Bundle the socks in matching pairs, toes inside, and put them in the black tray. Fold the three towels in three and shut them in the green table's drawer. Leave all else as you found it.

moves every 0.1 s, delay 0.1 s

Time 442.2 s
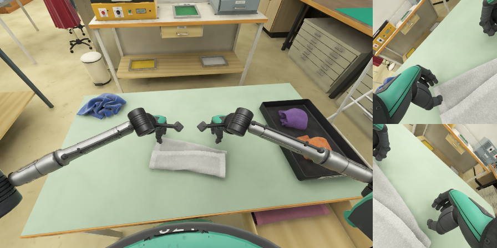C552 R531635337501600494488506599033t515523624i521571625m504571625r488571621l473573609e603579266 L475635337499600494488494401033t515477624i521429625m504429625r487429621l472427609e404579265 E494549

R499500495499502500500t500505500i500496500m500494500r500495500l500495500
R499500489499505500500t500510500i500490500m500489500r500489500l500489500
R498500485499507500500t500511500i500489500m500488500r500489500l500488500
R498500483498509500500t500509500i500495500m500495500r500495500l500495500e499502498
R497501483497510500500t500503500i500495500m500497500r500497500l500497500
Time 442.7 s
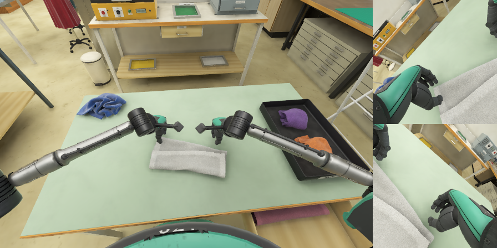C552 R530636333500600492495508600013t515532624i521561625m504560626r487560621l472562610e603580264 L475635337499600494488494401033t515477624i521429625m504429625r487429621l472427609e404579265 E494549

R498502483497511500500i500499500
R498503484497510500500t500506498i500496499m500496499
R499504486497509500500t500501500i500499500m500499500r500499500
R499507490497508500500t500505498i500497499m500498499
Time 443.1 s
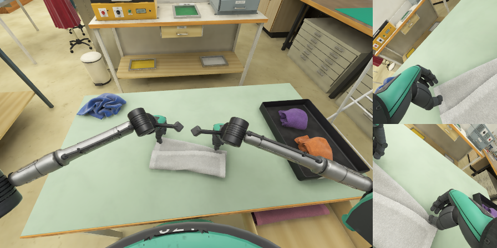C552 R529636326498599489510512599006t515537623i521558625m504557625r487559621l472561610e602582263 L475635337499600494488494401033t515477624i521429625m504429625r487429621l472427609e404579265 E494549

R500510493498506500500t501511496i500494498m500497498
R500509497498503499500t500499500i501500500m500501500
R500508499499501500500t500503500i500499500m500499500
R500505500t501507498i500496499m500498500r500494500l500494500
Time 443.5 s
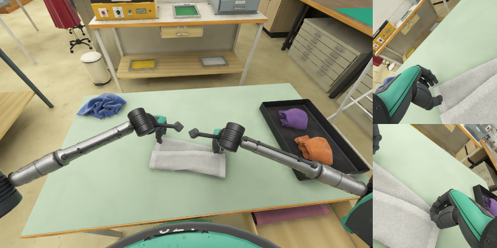C552 R529640323498599485517515597000t515541622i521555624m504556624r487558621l472561610e600584262 L475635337499600494488494401033t515477624i521429625m504429625r487429621l472427609e404579265 E494549

R500504500
R500503500t501505498i500497499r500495500l500494500
Rt500501500i500499500r500497500
Rt500498501i499500500m500501501
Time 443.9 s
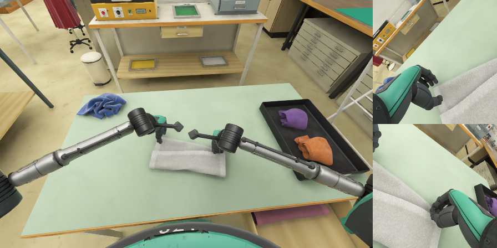C552 R529642323497599486517515597000t515544622i521554624m504553624r487553622l472554610e600584262 L475635337499600494488494401033t515477624i521429625m504429625r487429621l472427609e404579265 E494549

Rt500497501i500501500
Rt500497501i500501501l500499500
Rt500497501
Rt500497501i500502501
R500501500498500500500t500492501i500507501m500507501r500506501l499506501
R500501500497500500500t500483502i500517501m500515501r500515501l499515501
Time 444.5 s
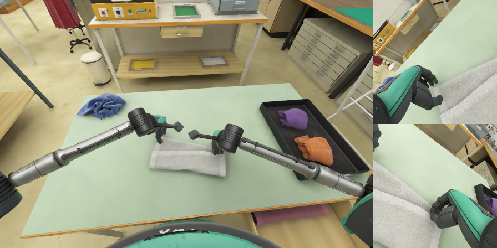C552 R529642323497599485517515597000t515540623i521554624m504554624r487551622l472553610e600584262 L475635337499600494488494401033t515477624i521429625m504429625r487429621l472427609e404579265 E494549

R500501499500500500500t500478501i500522501m500520501r500525500l500524500
R500501497503500499500t500480501i500521501m500517501l501516499
R500502495504500499500t500484500i500517500m500517501r500515499l501509499
R500502496504500499500t500489500i500513500m500513501r500510499l501506499
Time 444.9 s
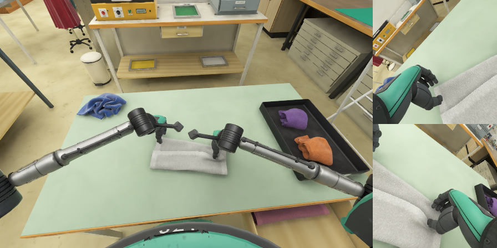C552 R529641323498599487517514598039t515519624i521573625m504572625r487574622l472575610e600584262 L475635337499600494488494401033t515477624i521429625m504429625r487429621l472427609e404579265 E494549

R500502496503500500500t500493499i500510500m500510500
R500502496502500500500t500497499i500507500
R499502496502500500500t500503500i500504500r500499500l500499500
R499502496502500499500t501516499i500494500m500497500r500493501l500497500
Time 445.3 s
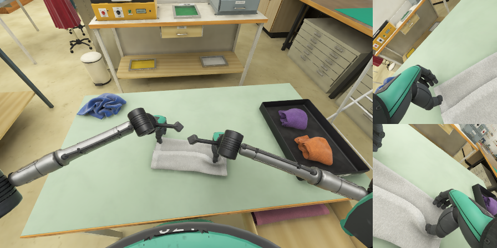C552 R529641321498600491518509598056t515511623i521582625m504582624r487582621l473580609e601584260 L475635337499600494488494401033t515477624i521429625m504429625r487429621l472427609e404579265 E494549

R499502496t502529496i500486499m500492500
R499502496501500500500t504539489i500478497m500487499
R499501496t503529490m500489499r500496500l500497500
R499501496501500500500t501511497m500492500r500493500l500494500
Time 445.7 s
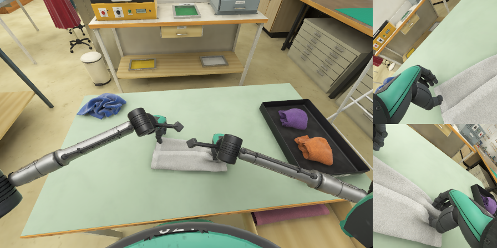C552 R529642320499600494518506598012t518543618i521567624m504573624r487575622l473577609e601585259 L475635337499600494488494401033t515477624i521429625m504429625r487429621l472427609e404579265 E494549

R499501496t498496503i500496500r500492500l500492500
R499501496t498493504i500497500r500493500l500493500
R499501495500500500500t498492503r500495500l500495500
R499501495t499493503i500499501m500499501r500496500l500497500
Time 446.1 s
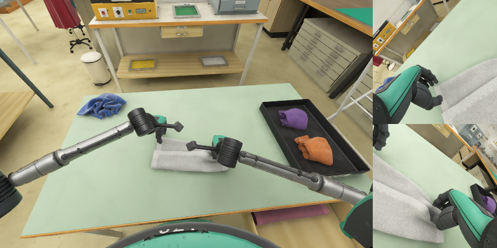C552 R528642319499600495518505598011t517540621i521565624m504568624r487567622l473568609e601585258 L475635337499600494488494401033t515477624i521429625m504429625r487429621l472427609e404579265 E494549

Rt499494502i500501501m500500501
Rt499495502l500498500
R500501499500500500500r500498500l500498500
Rt500497501
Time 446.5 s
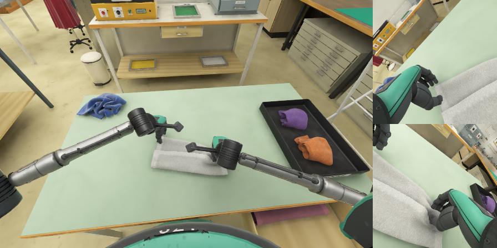C552 R528642318499600495518505598018t515534623i521566625m504568625r487563622l473565609e601585258 L475635337499600494488494401033t515477624i521429625m504429625r487429621l472427609e404579265 E494549

Rt500497501
hold
R500501500501500500500
R499499501504500499500t500496500i500502500m500501500r500502500l500502500 L501500500500501500500
R499497502509500499500t500493501i500504501m500502501r500506500l500506500 L501501501500503500500
R499495501514499498500t500492501i500505501m500503501r500509500l500508500 L502502502500505500500
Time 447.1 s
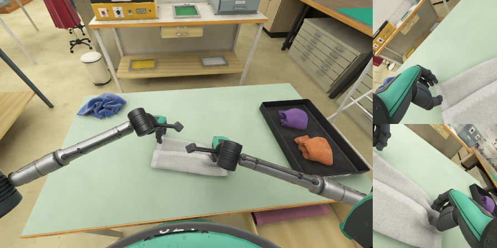C552 R528641318500600499518501598022t515531624i521567625m504568625r487563622l473566609e601585257 L476636337499600494487494401033t515477624i521429625m504429625r487429621l472427609e404579265 E494549

R499495500517498497500t500493501i500503500l500507500 L502502502500505500500
R500496501516498497500t500494501e503500495 L502502501500506500500
R501497504513499498500t500495500e503498498 L502503502500507500500
R502498506507498499500e503497500 L502503502500508500500
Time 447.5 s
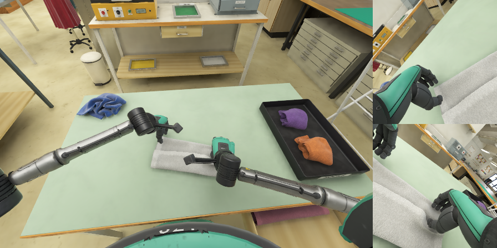C552 R528639320504598521516479597033t515522625i521570625m504570626r487571622l473573609e603585255 L476637338499600494479494402033t515477624i521429625m504429625r487429621l472427609e404579265 E494549

R503499508502498500500 L503502503500508500500
R504499508499497500500 L502503502500507500500
R503500507497497501500t500501500 L502502502500506500500
R502501505493498501500t500502500 L502502501500505499500
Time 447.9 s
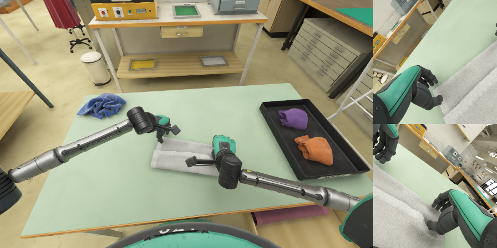C552 R529639322504597524513476596036t515520624i521571625m504570626r487571622l473574609e604584255 L477638339498600494470494405033t515477624i521429625m504429625r487429621l472427609e404578266 E494549

R500503503490500501500t500503500 L502501501500504500500
R500501502492500501500t500502500 L501501500500502500500
L500500500
hold
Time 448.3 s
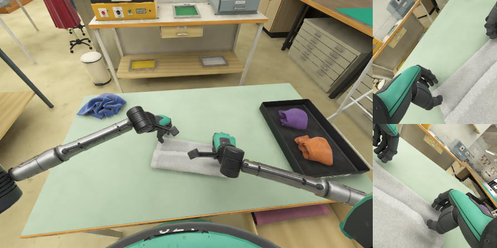C552 R530640324502599513511487599033t515523624i521571625m504570626r487571622l473574609e604583257 L478639339498600494464494407033t515477624i521429625m504429625r487429621l472427609e404578266 E494549

R500500499
hold
hold
R501499504501499500500 L501500500500498500500
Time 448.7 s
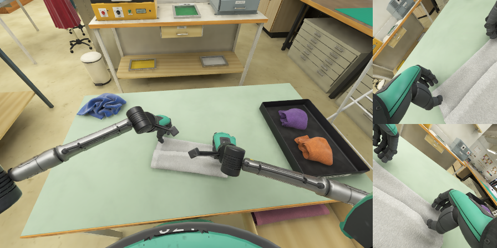C552 R530640323502599513511487599033t515523624i521571625m504570626r487571622l473574609e604583258 L478638339498600494464494407033t515477624i521429625m504429625r487429621l472427609e404578266 E494549

R502498508501498500500 L502501499500497500500
R504499511498497500500 L502502499
R504500512494496500500 L501503499500499500500
R504502512490497501500 L501505500
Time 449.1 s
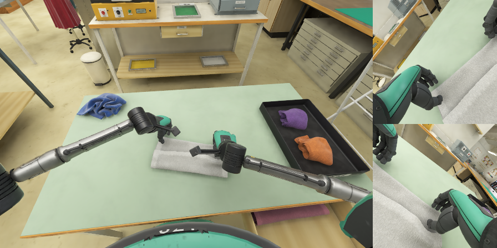C552 R531640327501599511508489599033t515523624i521571625m504570626r487571622l473574609e605581259 L478639339498600494467494406033t515477624i521429625m504429625r487429621l472427609e405579266 E494549

R503504509487498501500 L500506500
R501504505490499501500 L500506500
R500504501494500501500 L500505500
R500504499496500500500 L500504499
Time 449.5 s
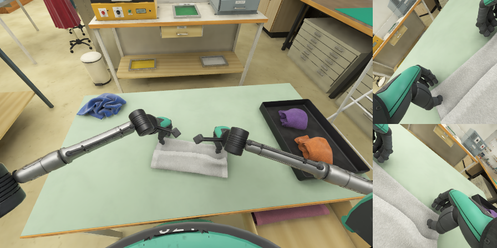C552 R532641329500600497506503600033t515523624i521571625m504570626r487571622l473574609e604580262 L479641339498600494467493406033t515477624i521429625m504429625r487429621l472427609e405580266 E494549

R500503500 L500503499
R500502500499500500500
R500501500
hold
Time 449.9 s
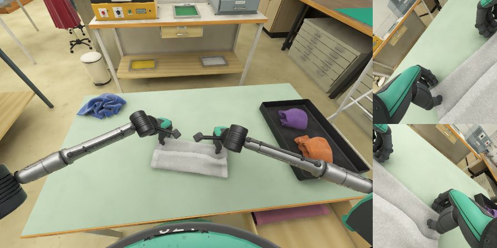C552 R531642329500600494505506600033t515523624i521571625m504570626r487571622l473574609e603581263 L479642339498600494467493406033t514477624i521429625m504429625r487429621l472427609e406580266 E494549

Lt501501500
Rt500503500i500498500m500496499r500496500l500498500 Lt501498500i500503500m500503500r500502500l500503500
Rt500505500i500496500m500494499r500494500l500496500 Lt501496500i500505500m500505500r500505500l500505500
R500500500499500500500t500505500i500496500r500494500l500496500 Li500505500m500505500l500505500
Rt500505500i500496500m500495500r500494500l500495500 L500501501499500500500t501496500i500505500m500505500r500505500l500505500
R500501501499500500500t500505500i500496500m500496500r500494500l500495500 Lt500496500i500505500m500505500r500505500l500505500
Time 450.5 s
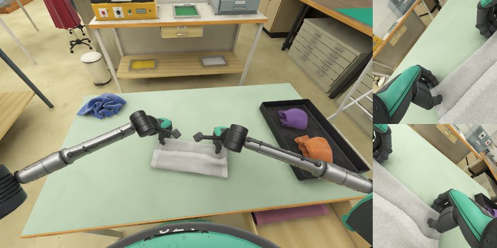C552 R531642329500600493506507600024t515527625i521567625m504565625r487565622l473570609e603581263 L479642339498600494467493406026t515475624i521434625m504434625r487433621l472431609e406580266 E494549

R500501501499500500500t500505500i500496500m500496500r500494500l500495500 L500501501499500501500t500496500i500505500m500505500r500505500l500505500
R500500501498500500500t500505500i500496500m500496500r500494500l500495500 L500501500498500501500t500495500i500506500m500505500r500505500l500506500
Rt500506499i500496500m500496500r500494499l500495500 Lt500494500i500506500m500505500r500505500l500506500
R500501502498500500500t500507499i500496500m500496500r500494499l500495500 L500501501498500501500t500494500i500506500m500505500r500505500l500506500
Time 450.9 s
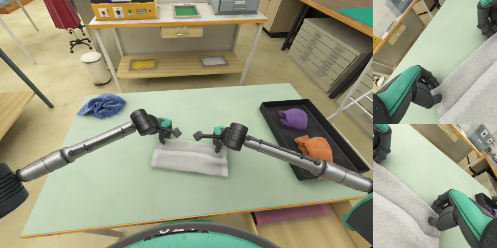C552 R531642329500600491506509599016t515530625i521562625m504560625r487558622l473563609e603581264 L479642339497600491467490406018t515472625i521440626m504440625r487439621l472438609e406579267 E494549

R500501501498500500500i500495500m500495500r500494500l500495500 L500501501498500501500t500493500i500506500m500505500r500505500l500506500
R500500501497500500500t500506500i500495500m500495500r500495500l500495500 L500502501497500501500t500493500i500507500m500505500r500505500l500506500
R500501501496500500500t500506500i500494500m500495500r500495500l500495500 L500501501496500501500t500492499i500507499m500506500r500505500l501506500
R500501501496500500500t500507500i500494500m500494500r500495500l500494500 L500501501496500501500t500496499i500508498m500506500r500505500l501506500
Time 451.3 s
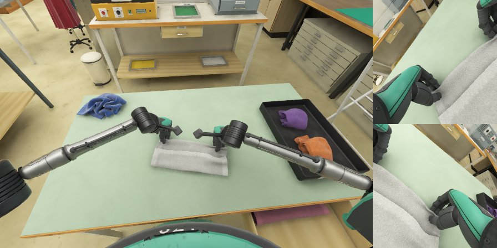C552 R531642329500599487506513599008t515534625i521558626m504555626r487551622l473557609e602581265 L479642339496599488467487406008t515469626i521447626m504446626r487446622l472446610e408579269 E494549

Rt500509499i500493499m500494499l500494500 Li500506498m500506500r500505500
R500501500499500500500t500504499i500492499m500493499l500494500 Lt501488497i500506498m500503498r500505500
Ri500492498 Lt503472490i499512495m501505496
Rt501514496i499494498m500496498 Lt505458481i498519491m501509494
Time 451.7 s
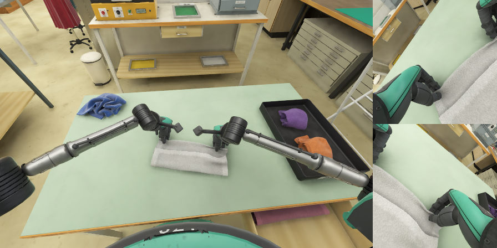C552 R531642329499599484506516599004t515534626i522553626m504551627r487547622l472550610e602581265 L479642339495599485468484407003t515469625i521451625m504450626r487452622l473451610e408579269 E494549

Rt503531489i498487495m501493496 Lt506455477i497522489m501511494
Rt505544479i497481490m501490493
Rt506546475i497477488m501487492 Li497523488m501511494
hold
